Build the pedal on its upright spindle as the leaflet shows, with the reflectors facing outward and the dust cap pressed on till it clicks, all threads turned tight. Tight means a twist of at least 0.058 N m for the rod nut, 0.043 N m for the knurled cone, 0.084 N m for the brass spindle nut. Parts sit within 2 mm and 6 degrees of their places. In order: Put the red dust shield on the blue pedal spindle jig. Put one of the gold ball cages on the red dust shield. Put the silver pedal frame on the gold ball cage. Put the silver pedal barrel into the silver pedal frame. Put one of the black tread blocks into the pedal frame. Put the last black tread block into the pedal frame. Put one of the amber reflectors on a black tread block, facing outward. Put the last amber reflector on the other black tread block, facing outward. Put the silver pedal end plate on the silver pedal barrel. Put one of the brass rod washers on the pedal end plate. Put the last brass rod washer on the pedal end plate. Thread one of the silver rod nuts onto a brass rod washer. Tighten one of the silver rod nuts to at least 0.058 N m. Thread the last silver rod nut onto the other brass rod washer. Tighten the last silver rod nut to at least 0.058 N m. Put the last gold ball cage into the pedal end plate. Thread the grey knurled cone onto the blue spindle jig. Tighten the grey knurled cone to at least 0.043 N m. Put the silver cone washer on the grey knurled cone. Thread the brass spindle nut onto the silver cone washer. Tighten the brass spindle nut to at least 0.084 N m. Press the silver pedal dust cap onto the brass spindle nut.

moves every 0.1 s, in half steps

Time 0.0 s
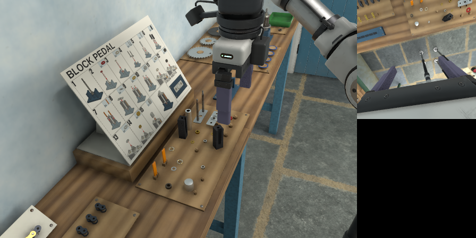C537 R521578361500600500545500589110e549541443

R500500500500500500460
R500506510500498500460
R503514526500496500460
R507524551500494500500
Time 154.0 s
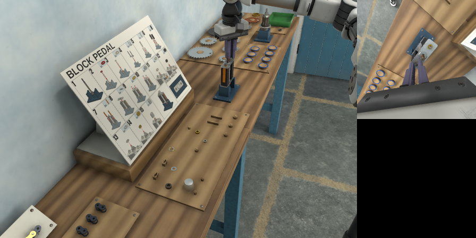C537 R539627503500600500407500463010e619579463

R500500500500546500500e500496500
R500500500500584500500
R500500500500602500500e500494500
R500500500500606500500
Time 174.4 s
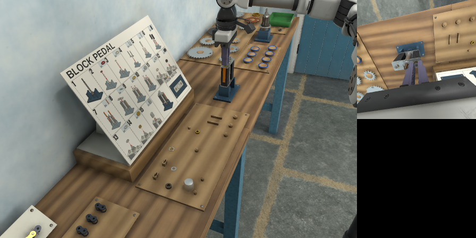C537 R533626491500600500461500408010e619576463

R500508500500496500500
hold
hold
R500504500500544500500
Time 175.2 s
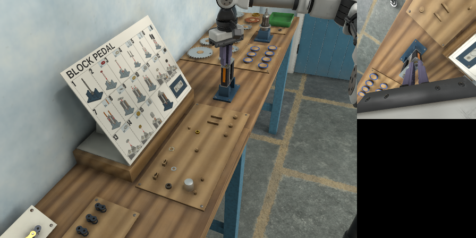C537 R533627491500600500411500454010e619575463

R500504500498606501500
R500504500500606500500e502492499
R500504500500606500500
R500504500500604500500e502492499
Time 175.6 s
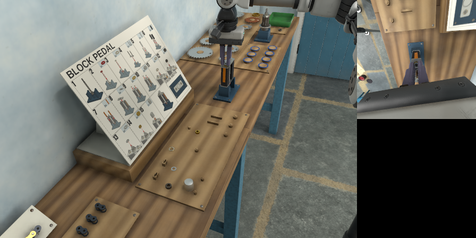C537 R534627491499600500408499540010e619573463

R500504500500604500500
R500504500500606500500e496494501
R499504498498606501500e502492499
R499504498498604501500
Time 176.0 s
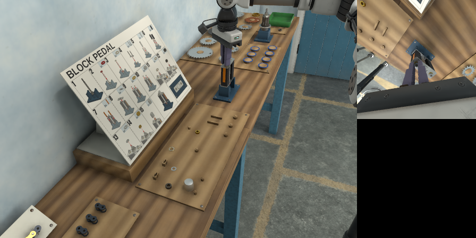C537 R534627491499600500463500593010e619571462

R500504500500604500500e497490500
R500504500500606500500
R500504500500606500500e497492500
R500504500498604501500e499486498
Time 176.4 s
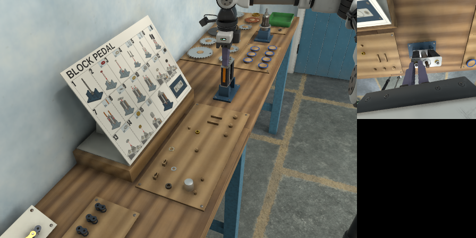C537 R534627491500600500531500595010e619570462

R499504498498604501500
R498504501500604500500e499488498
R498504501500604500500
R498504501500606500500e500486497
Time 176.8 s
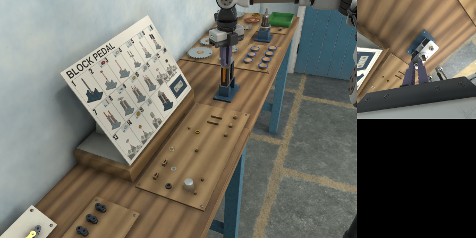C537 R534627490500600500589500546010e619567462

R500504500500606500500
R500502500500604500500e497482497
R498502501500604500500
R498502501500606500500e497484497
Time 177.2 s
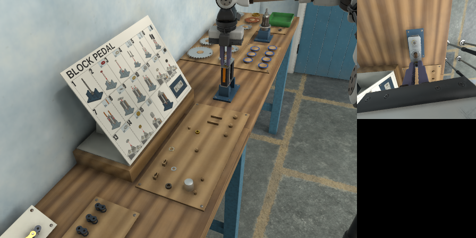C537 R533627490500600500592500460010e618563461

R498502501501604502500
R498502501501604502500e499482496
R500502500500604500500
R500502500500604500500e495480497
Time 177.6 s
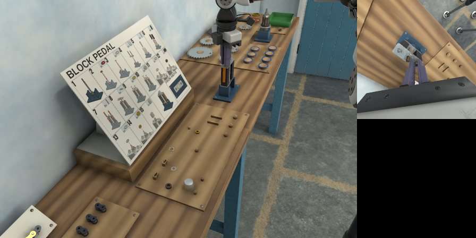C537 R533627491500600500536500407010e618560461

R498502501501596502500
R500502500501560502500
hold
hold
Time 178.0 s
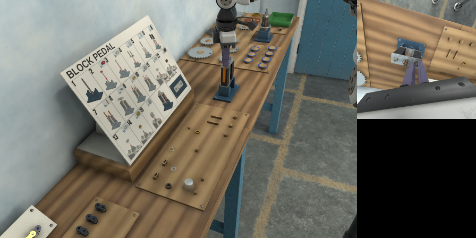C537 R533627491500600500501500400010e618557460

hold
R498502501500500500507
hold
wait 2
R500500500
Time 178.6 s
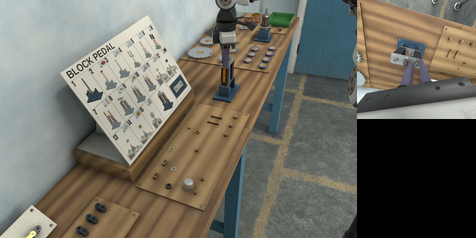C537 R533627491500600500500500400017e617557460

hold
R500498500500476500500e500500500
R500496500500432500500
R500494500500402500500e503514503
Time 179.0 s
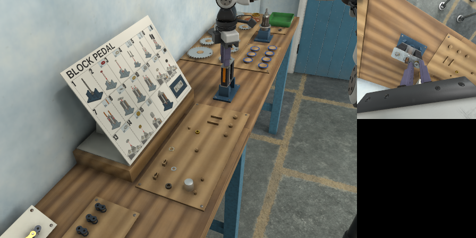C537 R533626491500600500533500406017e618558460

R502496499499394498500
R500498500500394500500e501518504
R500502500500394500500
R500502500500394500500e503516503
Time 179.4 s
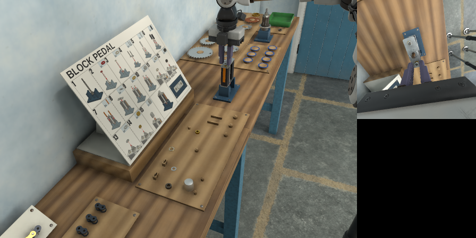C537 R533626490499600500591501459017e619562461

R500500500500394500500
R500500500502394499500
R500500500502394499500e500514503
R500500500499394498500
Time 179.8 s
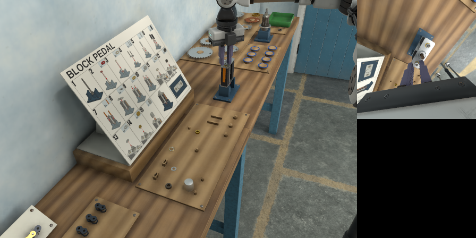C537 R533626491499600500596500527017e619566462

R500500500499394498500e497510503
R500502500500394500500
R500500500500394500500e501512502
R500500500500394500500
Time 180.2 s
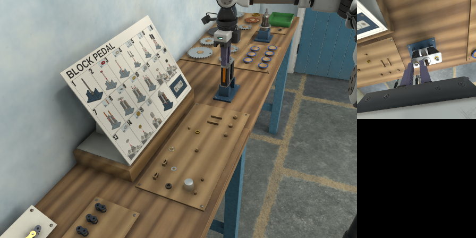C537 R533626491500600500547501588017e619569462

R500500500502394499500e497510503
R500500500502394499500
R500500500500392500500e498506501
R500500500500392500500
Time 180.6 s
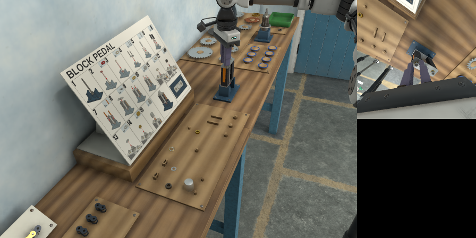C537 R533626491500600500459500591017e619571462

R500500500500394500500e498508501
R500500500500394500500
R500500500500394500500e498508501
R500502500500394500500
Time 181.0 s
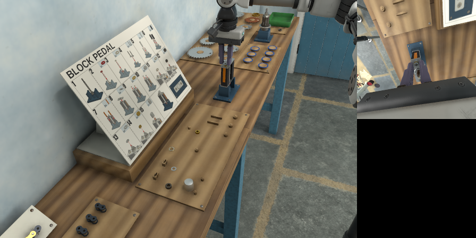C537 R533626491499600500406500534017e619574463

R500500500502394499500e498506501
R500500500502394499500
R500502500500394500500e500504500
R500504500500418500500
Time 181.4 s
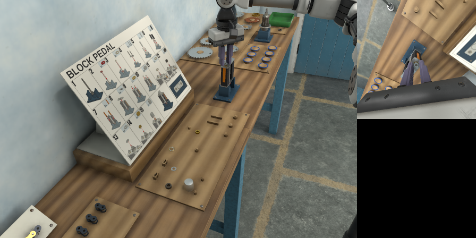C537 R533626491500600500409500458017e619575463

R500502500500460500500
hold
hold
R500500500500502500495
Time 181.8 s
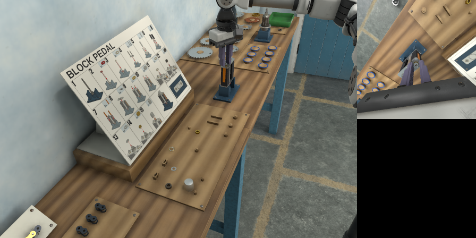C537 R533627491500600500414500449017e619576463

hold
hold
hold
R500500500500500500497
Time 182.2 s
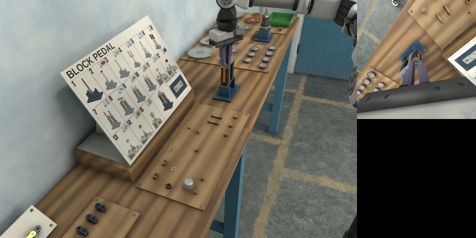C537 R533627491500600500414500449010e619576463

hold
R500500500500500500497
hold
R500500500500506500500
R500500500500544500500
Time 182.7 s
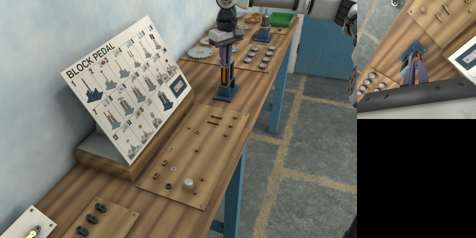C537 R533627491500600500411500455010e619576463

R500500500500584500500e502490499
R500500500500602500500
R500500500500606500500e502490499
R500500500500608500500
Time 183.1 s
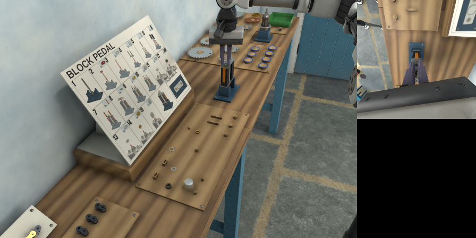C537 R533627490500600500404500529010e619574463

R500500500500608500500e502492499
R500500500500606500500
R500500500500606500500e502492499
R500500500500606500500e497488500
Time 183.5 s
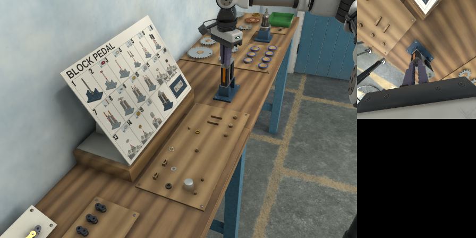C537 R533627490500600500446500584010e619573463

R500500500500606500500
R498500501501606502500e503488497
R498500501501606502500
R500500500500606500500e499486498
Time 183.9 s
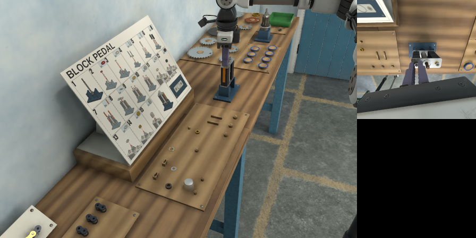C537 R533627491500600500523500597010e619570462

R500500500498608501500
R500500500500608500500e499488498
R500500500500606500500
R500500500500606500500e500484497
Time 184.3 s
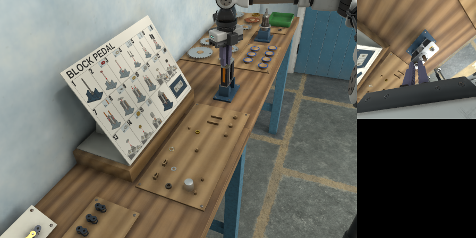C537 R533627490500600500587500550010e619568462

R500500500501606502500
R500500500501606502500e500484497
R500500500500606500500
R498500501500606500500e497482497
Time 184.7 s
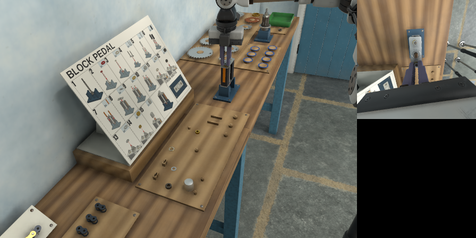C537 R533627490500600500593500463010e618565462

R500500500501606502500
R500500500501606502500e499480496
R500500500498606501500
R498500501498606501500e496480495
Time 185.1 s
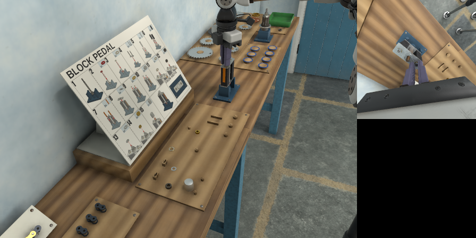C537 R533627490500600499538499407010e618561461

R500500500501600502507
R500500500503562500500
R500500500500522500500
hold
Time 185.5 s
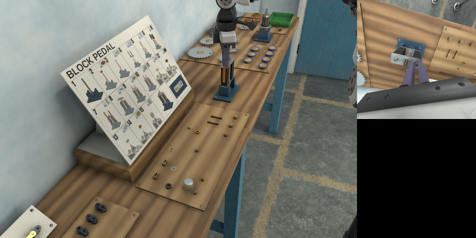C537 R533627490500600500501500400011e618558460

hold
hold
R501500502500492500500
R501498502500456500500
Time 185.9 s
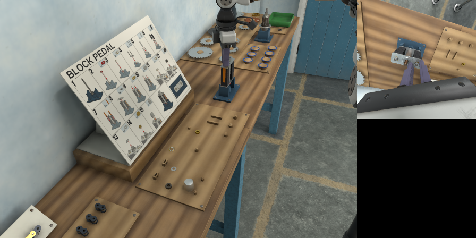C537 R533627491500600500507500400017e618558460

R500496500500416500500e503512503
R500498500500396500500
R500500500502394499500e501518504
R500500500500394500500e500512503
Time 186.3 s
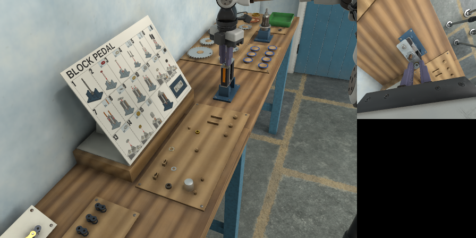C537 R533626491500600500574500433017e618562461

R499500498500394500500
R500500500500394500500
R500500500500394500500e498516504
R500500500500394500500
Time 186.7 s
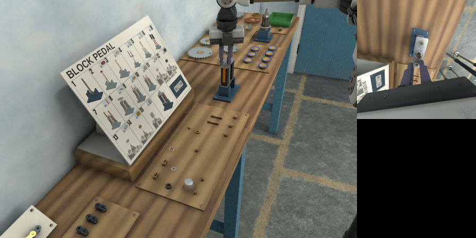C537 R533626491499600500600501507017e619566462

R500500500502392499500e501512502
R500500500502392499500
R500500500499394498500e497510503
R500502500499394498500
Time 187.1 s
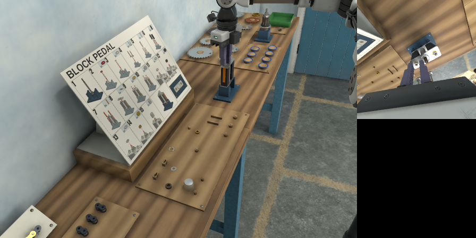C537 R533626491500600500571500570017e619569462

R500500500500394500500e497510503
R500500500500394500500
R500500500500394500500e503508500
R500500500500394500500
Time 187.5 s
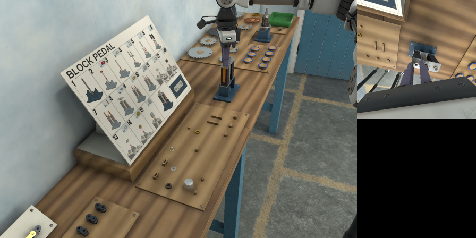C537 R533626491500600499499501600017e619571462

R500500500502394499500e498508501
R500502500502394499500
R500500500500394500500e498508501
R500500500500394500500
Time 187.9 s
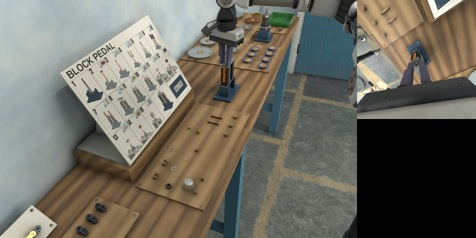C537 R533626491500600500421500561017e619573463

R500500500500394500500e498506501
R500500500500394500500
R500500500500394500500e500504500
R500502500500394500500
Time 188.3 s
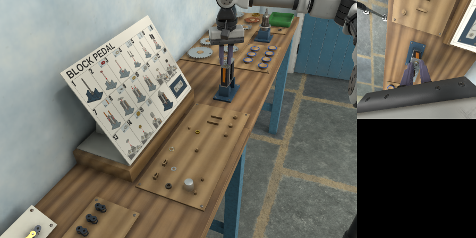C537 R533626491500600500401500485017e619575463

R500504500500400500500e498508501
R500502500500438500500
R500502500500478500500
hold
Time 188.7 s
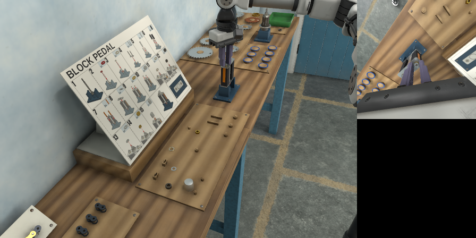C537 R533627491500600500414499449017e619576463

R500500500
hold
hold
R500498500500500500495
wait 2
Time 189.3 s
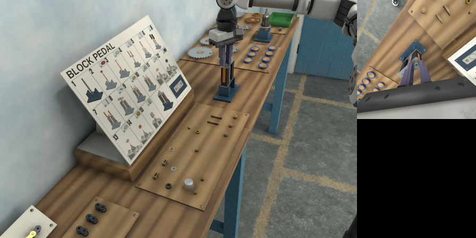C537 R533627491500600500414499449014e619576463

hold
R500500500500500500497
hold
R500500500500500500497
hold
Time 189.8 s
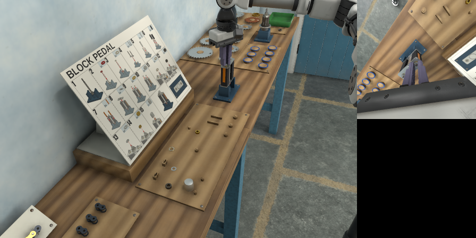C537 R533627491500600500414499449010e619576463

R500500500500508500500
R500500500500546500500
R500500500500584500500e502490499
R500500500500602500500
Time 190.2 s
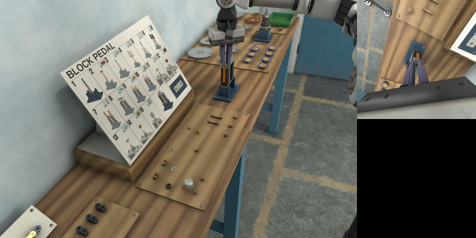C537 R533627491500600500402499480010e619575463

R500500500500606500500e502492499
R500500500500606500500
R500500500500606500500e502492499
R500500500500606500500
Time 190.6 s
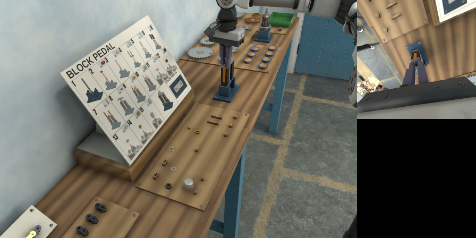C537 R533627491500600500424500564010e619574463

R500500500500608500500e497488500
R500500500500608500500
R500500500500606500500e497488500
R498500501500606500500
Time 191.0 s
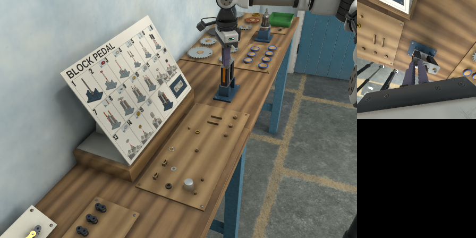C537 R534627490500600500484500599010e619572463

R498500501500606500500e497490500
R500500500501606502500
R500500500501606502500e503488497
R498500501500606500500
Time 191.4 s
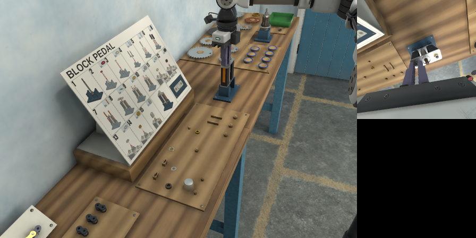C537 R533627490500600500568500574010e619570462

R498500501500606500500e500484497
R500500503501606502500
R501500502501606502500e500484497
R500500500500608500500
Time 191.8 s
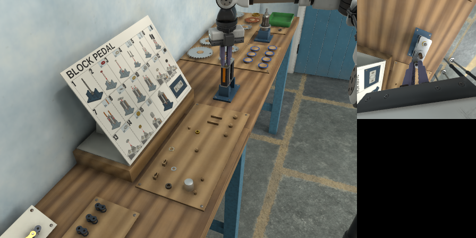C537 R533627490500600500600500502010e619567462

R500500500500608500500e500484497
R500500503501606502500
R501500502501606502500e502482496
R501500502500606500500
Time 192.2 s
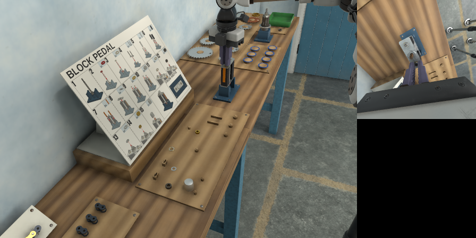C537 R533627490500600500577500437010e618563461

R500500500500606500500e495480497
R498500501501606502500
R500500500501598502507e499480496
R500500500500562500500
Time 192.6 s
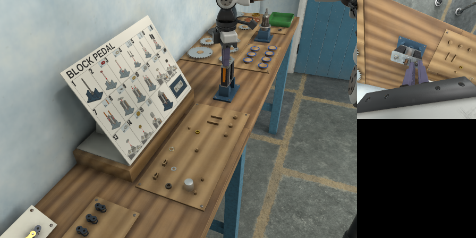C537 R533627491500600500505500400010e618559460

R500500500500522500500
hold
R500498500500492500500
R500498500500456500500
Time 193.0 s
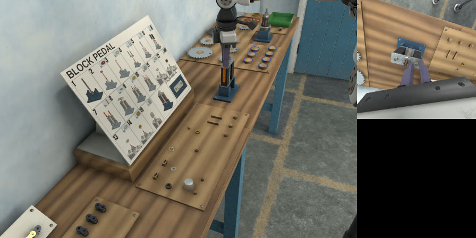C537 R533627491500600500507500400017e618559460

R500498500500416500500e504514502
R501498502500396500500
R501498502502394499500e503516503
R500500500500394500500
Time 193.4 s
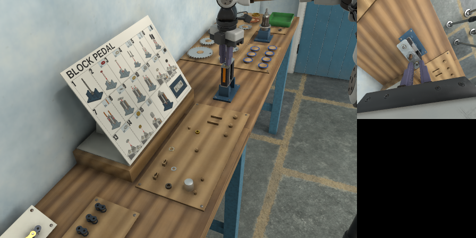C537 R534626491499600500574501433017e619562461

R499502498499394498500e500514503
R500502500499394498500
R500500500500392500500e500514503
R500500500500392500500
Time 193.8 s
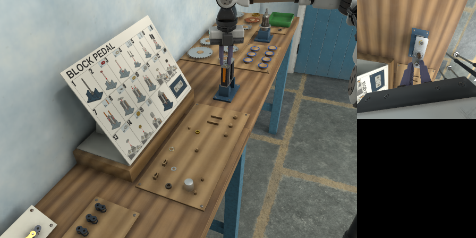C537 R534626491500600500600500508017e619566462

R500500500502394499500e501510502
R500500500500394500500
R500500500500394500500e501512502
R500500500500394500500
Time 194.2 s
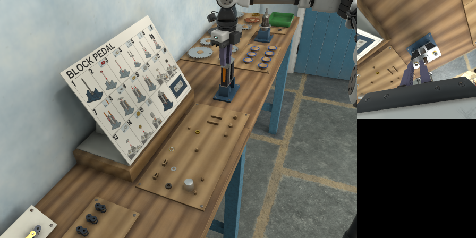C537 R534626491499600500564500577017e619569462

R500500500500394500500e497510503
R500500500500394500500
R500500500502394499500e498508501
R500500500502394499500
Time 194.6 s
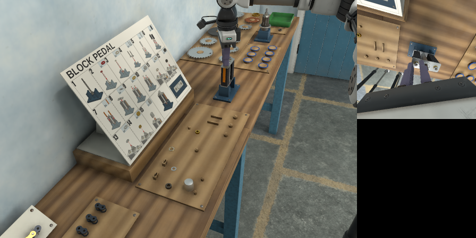C537 R534626491500600500489500599017e619572462

R500500500500394500500e498508501
R500500500500394500500
R500500500500394500500e498506501
R500500500500394500500
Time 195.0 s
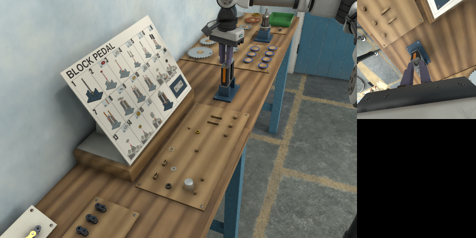C537 R533626491499600500421500561017e619574463

R500500500502394499500e498508501
R500502500502394499500e500502500
R500502500500392500500
R500502500500392500500
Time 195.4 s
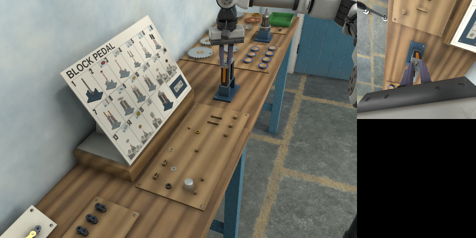C537 R533627491499600500401499484017e619575463

R500502500500402500500e498508501
R500502500500440500500
R500500500500478500500
hold
